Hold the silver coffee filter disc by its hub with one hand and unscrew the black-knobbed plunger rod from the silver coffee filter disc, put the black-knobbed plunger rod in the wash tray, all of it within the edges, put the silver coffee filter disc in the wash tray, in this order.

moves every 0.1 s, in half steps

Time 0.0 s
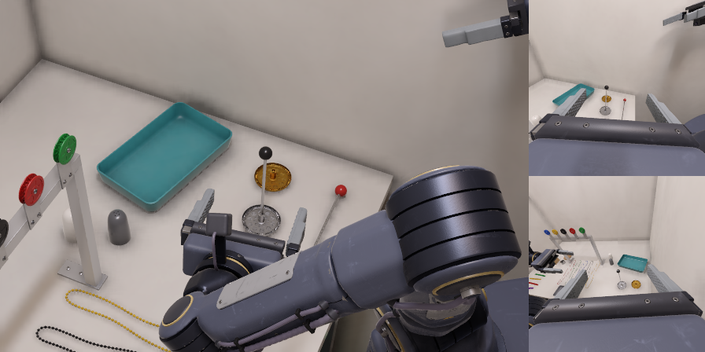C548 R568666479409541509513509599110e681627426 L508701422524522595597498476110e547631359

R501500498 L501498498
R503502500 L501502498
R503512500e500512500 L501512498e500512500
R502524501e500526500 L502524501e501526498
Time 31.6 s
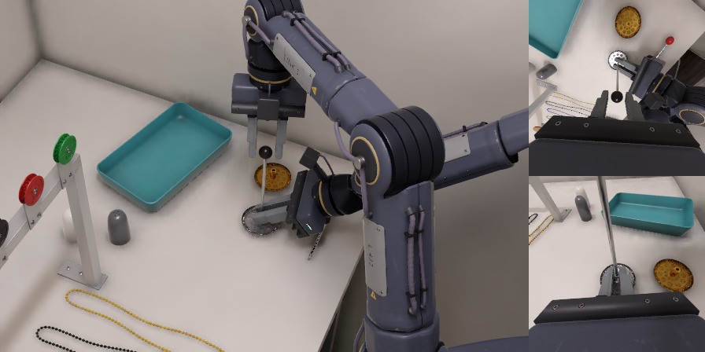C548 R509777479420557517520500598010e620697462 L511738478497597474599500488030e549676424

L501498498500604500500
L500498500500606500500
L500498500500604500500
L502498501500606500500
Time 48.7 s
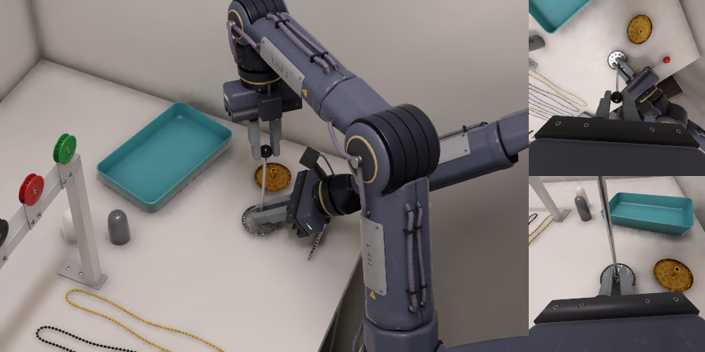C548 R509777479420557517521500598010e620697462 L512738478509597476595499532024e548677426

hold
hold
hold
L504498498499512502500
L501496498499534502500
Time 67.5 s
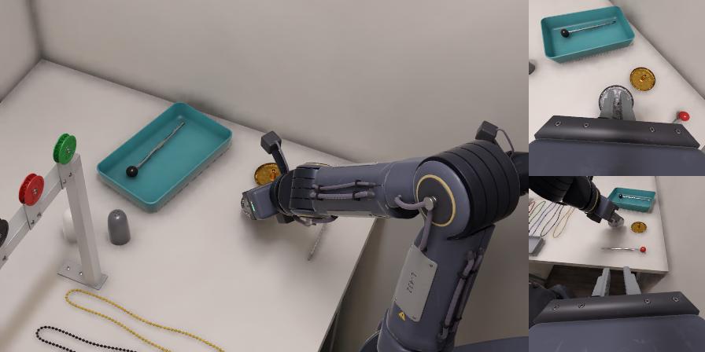C548 R574748466425564516521500598024e677671423 L509766483467575558587500549010e568670406

L446470564e517520582
L431488581500496500500e484526597
L429496584e472532596
L430498582502496501500
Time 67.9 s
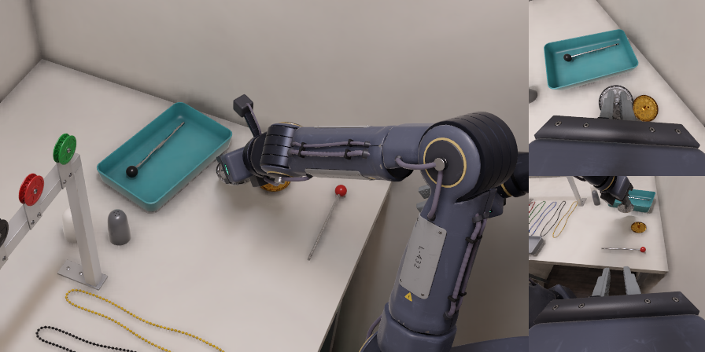C548 R574748466425564516521500598024e677671423 L497762498466575557586500551010e569676425

L430498585503496500500
L434498580503496500500
L437500576502496501500
L453510557
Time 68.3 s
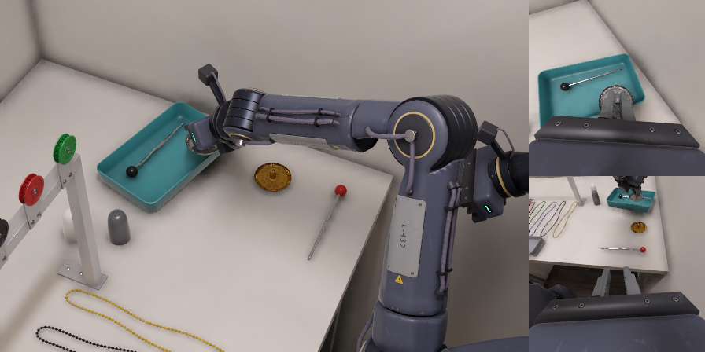C548 R574748466425564516521500598024e677671423 L482763516464575556584500554010e563686443

L470518535
L485514514
hold
hold
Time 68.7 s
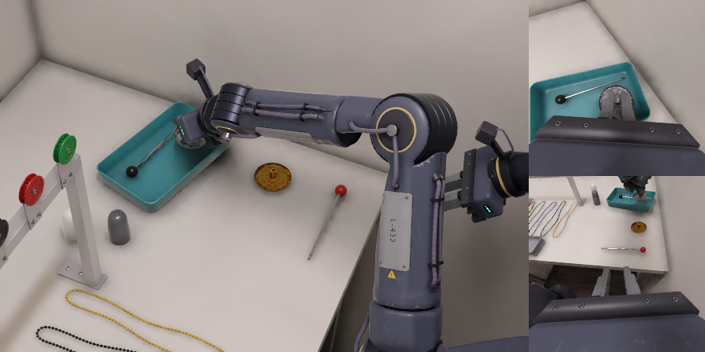C548 R574748466425564516521500598024e678671423 L478766520464574556584500554010e559690448

hold
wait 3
L498498499
hold
hold
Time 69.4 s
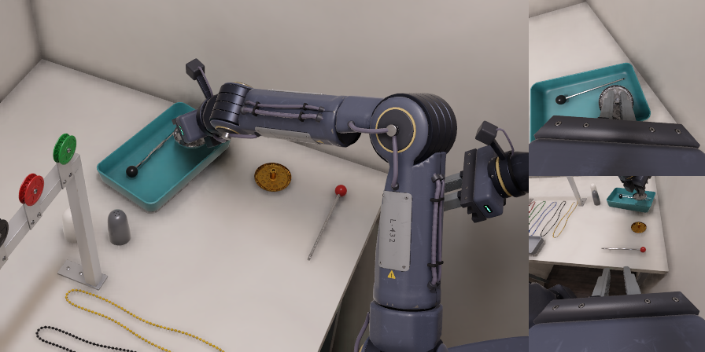C548 R574748466425564516521500598024e677671423 L478766521464574556584500554010e559690448

hold
L501514498
L501530498
L500538497
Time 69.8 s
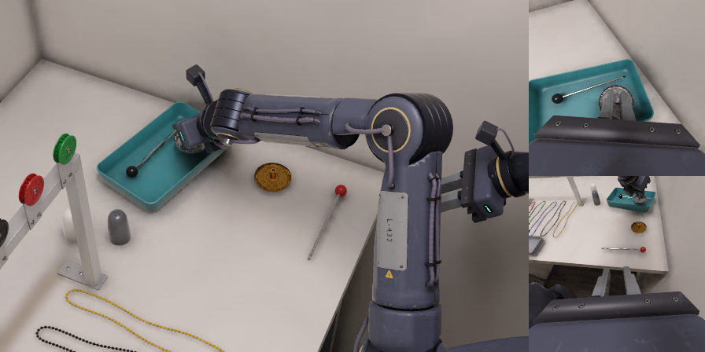C548 R574748466425564516521500598024e677671423 L478770521464574556584500554010e558691448

L501534498
L502526497
L501518498
L501508498
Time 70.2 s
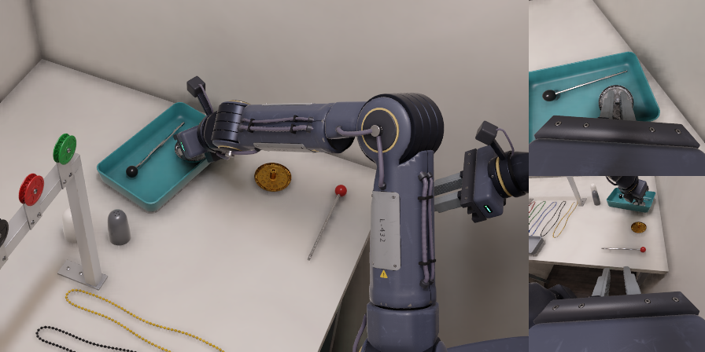C548 R574748466425564516521500598024e677671423 L478776520464574556584500554010e555692449

hold
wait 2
L501498498500500500512
hold
hold
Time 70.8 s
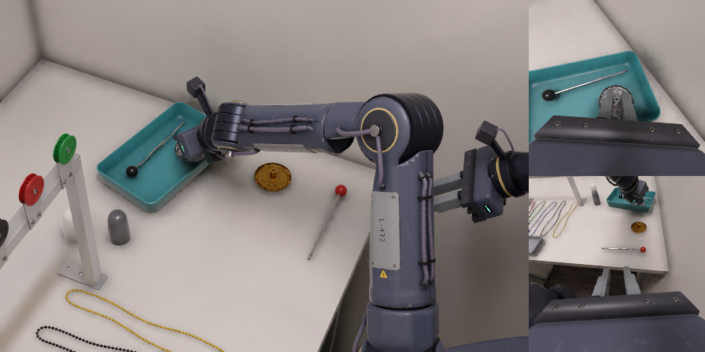C548 R574748466425564516521500598024e677671423 L478776520464574556584500554021e555692449

hold
L501496498
L502484497
L504470495
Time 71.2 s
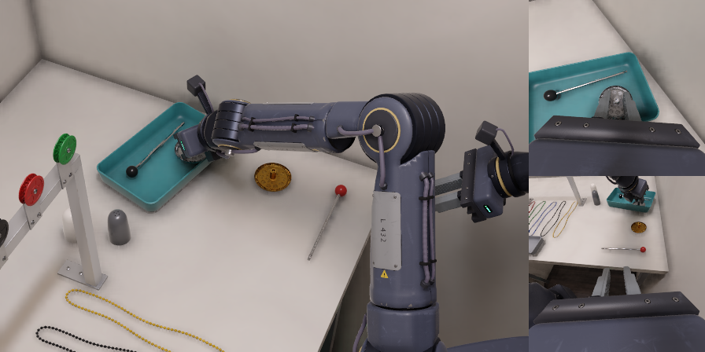C548 R574748466425564516521500598024e677671423 L478774520464574556584500554022e555691449

L503450492
L505436489
L513420479e539480477
L518412471
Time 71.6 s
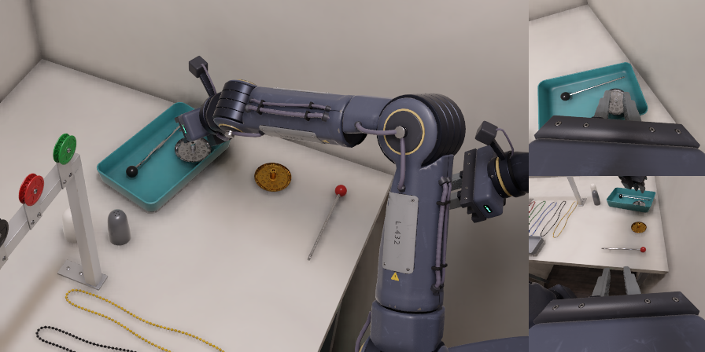C548 R574748466425564516521500598024e677671423 L480760517464574556584500554022e561688445

L523408465
L523410462
L524420463
L523428465
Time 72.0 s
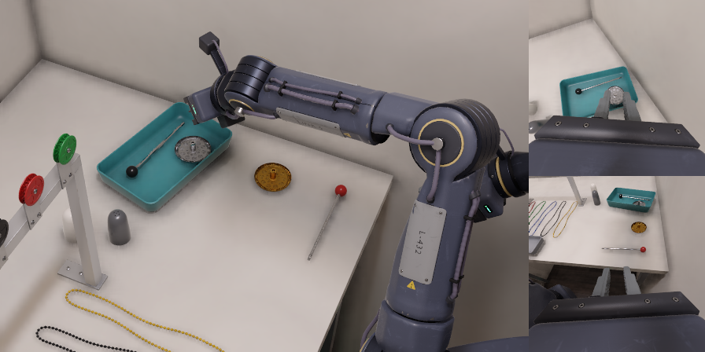C548 R574748466425564516521500598024e677671423 L485742510464574556584500554022e569682436

L518442471
L514456478
L507476488
hold
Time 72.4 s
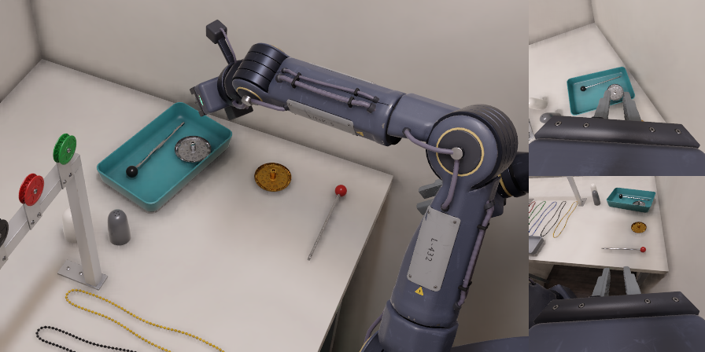C548 R574748466425564516521500598024e677671423 L487735506464574556584500554022e573679431

hold
hold
L501498498
hold
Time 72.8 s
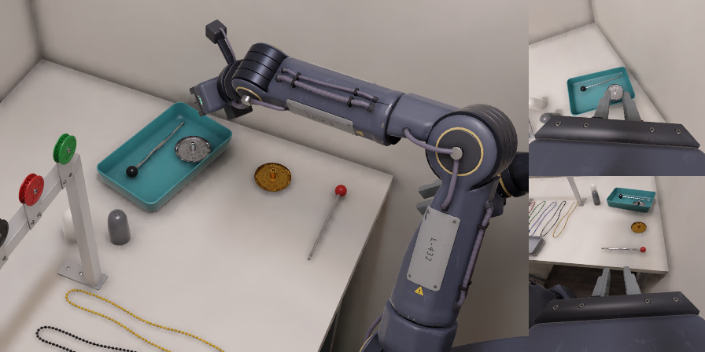C548 R574748466425564516521500598024e677671423 L487735506464574556584500554022e573679431

hold
hold
hold
hold
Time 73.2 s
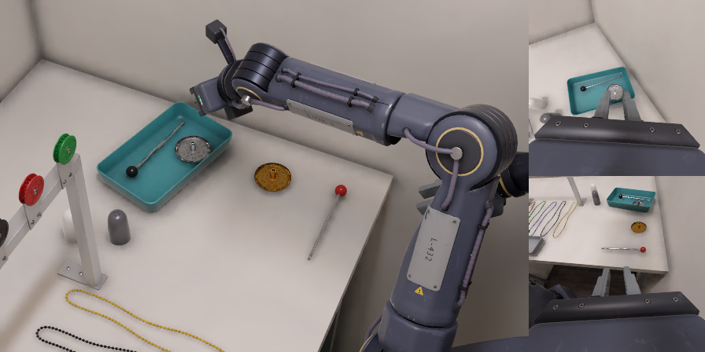C548 R574748466425564516521500598024e677671423 L487735506464574556584500554022e573679431

done
